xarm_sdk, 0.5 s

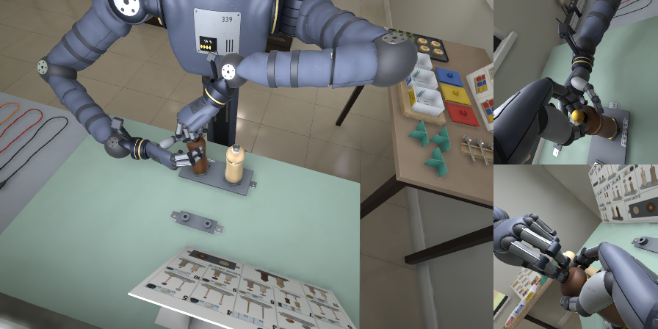R 348 -56 150, -50 86 0, 86 50 1, 47, tips 15 14 124, 24 75 125, 6 75 125, -10 43 56, -22 41 51. L 343 -53 187, -1 1 -100, -39 92 1, 24, tips 15 -27 125, 24 -66 125, 6 -66 125, -10 -40 66, -21 -39 59. Base. Camera 788 42 711, -55 8 -83, 1 100 9
right.set_servo_cartesian([347.8, -56.4, 150.0, 96.6, -89.6, -156.5])
right.set_gripper_position(413)
right.move_thumb(15.0, 13.7, 124.3)
right.move_index(24.0, 75.2, 125.2)
right.move_middle(6.1, 75.4, 125.0)
right.move_ring(-9.8, 42.6, 55.8)
right.move_little(-21.9, 41.5, 50.7)
left.set_servo_cartesian([343.4, -52.9, 186.6, 179.4, -0.3, -156.8])
left.set_gripper_position(209)
left.move_thumb(14.7, -27.3, 124.6)
left.move_index(23.7, -65.9, 125.2)
left.move_middle(6.1, -65.9, 124.9)
left.move_ring(-10.0, -39.9, 66.0)
left.move_little(-21.0, -38.9, 59.4)
base.move(0.0, 0.0, 0.0)

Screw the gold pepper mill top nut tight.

right.set_servo_cartesian([347.8, -57.1, 149.5, 89.2, -89.7, -149.0])
right.set_gripper_position(280)
right.move_thumb(16.9, 46.8, 116.4)
right.move_index(21.9, 58.2, 121.4)
right.move_middle(6.0, 58.2, 120.1)
right.move_ring(-9.9, 42.4, 56.2)
right.move_little(-21.2, 40.7, 51.3)
left.set_servo_cartesian([345.4, -54.2, 187.5, 179.6, 0.0, -96.5])
left.set_gripper_position(211)
left.move_thumb(14.8, -27.1, 124.6)
left.move_index(23.7, -65.5, 125.2)
left.move_ring(-10.0, -40.0, 65.8)
left.move_little(-20.8, -39.0, 59.0)
base.move(0.2, 0.0, 0.0)
